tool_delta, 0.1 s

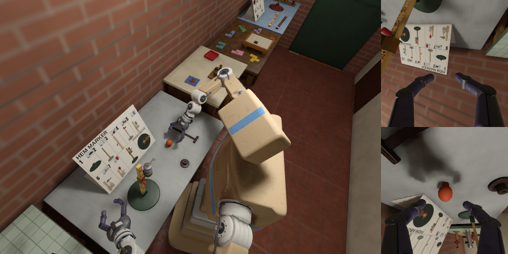R 4 1033 700, -46 82 -34, 60 1 -80, 75, tips 0 -46 146, 0 46 146. L -230 846 209, -54 45 72, -67 28 -68, 42, tips 0 29 146, 0 -29 146. Base. Camera 1121, 9 79 60, 99 -11 0

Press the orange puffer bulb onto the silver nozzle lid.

R499501504500500500496t500502500i500496500 L500500500500500500501t500500500i500500500 B500500500
